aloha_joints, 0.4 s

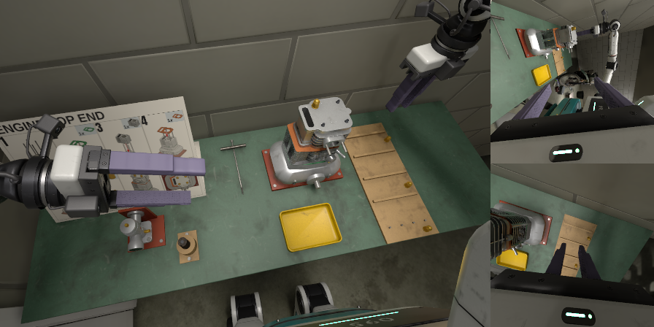R joints 113 39 -113 67 -70 90 12, 563 -315 212, -1 1 -100, 22 -98 -1, 32. L joints 106 87 -97 112 -21 70 -162, 360 201 334, 0 -94 -34, 1 -34 94, 110. Torso joints 329. Base. Camera 204 136 708, 44 -7 -90, -14 -99 1
[1.842, 1.527, -1.687, 1.957, -0.361, 1.221, -2.833, 0.86, 1.975, 0.686, -1.973, 1.174, -1.221, 1.574, 0.203, 0.25, 0.329, 0.000, 0.000, 0.000]

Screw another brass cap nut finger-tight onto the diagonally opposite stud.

[1.842, 1.527, -1.686, 1.957, -0.361, 1.222, -2.833, 0.86, 1.838, 0.761, -2.012, 1.169, -1.289, 1.422, -0.150, 0.25, 0.329, 0.000, 0.000, 0.000]
